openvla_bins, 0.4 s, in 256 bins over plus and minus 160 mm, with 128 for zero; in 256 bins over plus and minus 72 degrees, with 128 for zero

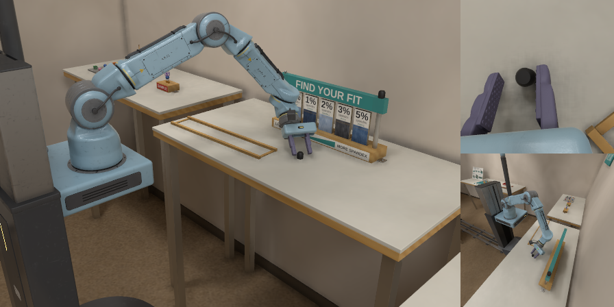R 203 -7 1441, 15 93 -34, -98 9 -17, 39. Base. Camera 616, 0 -91 -41

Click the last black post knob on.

130 133 129 128 128 128 3 128 128 128
